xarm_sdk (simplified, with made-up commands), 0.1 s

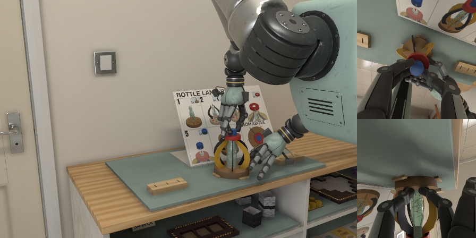R 480 -52 49, 40 67 -63, -87 50 -2, 7, tips 0 -13 145, 23 101 131, 0 12 147, -23 101 131. L 503 -6 175, 1 0 -100, 20 -98 1, 20, tips 0 20 144, 23 -12 146, 0 -18 146, -23 -78 145. Base. Camera -399 685 458, 86 -46 -22, -47 -88 -1
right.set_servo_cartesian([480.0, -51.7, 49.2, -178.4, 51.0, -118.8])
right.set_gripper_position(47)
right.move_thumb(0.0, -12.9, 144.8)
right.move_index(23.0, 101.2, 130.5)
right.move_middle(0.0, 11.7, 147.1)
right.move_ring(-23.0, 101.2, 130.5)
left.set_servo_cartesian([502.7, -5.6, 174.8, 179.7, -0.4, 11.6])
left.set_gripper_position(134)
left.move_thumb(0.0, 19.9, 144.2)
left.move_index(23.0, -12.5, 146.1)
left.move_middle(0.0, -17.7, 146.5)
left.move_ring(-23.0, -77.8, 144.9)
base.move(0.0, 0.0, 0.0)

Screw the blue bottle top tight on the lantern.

right.set_servo_cartesian([480.4, -49.9, 39.0, -179.5, 50.0, -119.6])
right.set_gripper_position(189)
right.move_thumb(0.0, -24.4, 148.2)
right.move_index(23.0, 103.0, 128.7)
right.move_middle(0.0, 22.0, 149.8)
right.move_ring(-23.0, 103.6, 128.0)
left.set_servo_cartesian([504.6, -2.8, 175.1, 179.7, -0.2, -15.4])
left.set_gripper_position(33)
left.move_thumb(0.0, -1.9, 134.7)
left.move_index(23.0, 4.4, 138.3)
left.move_middle(0.0, 1.0, 138.9)
left.move_ring(-23.0, -77.4, 145.0)
base.move(0.0, -0.1, 0.0)
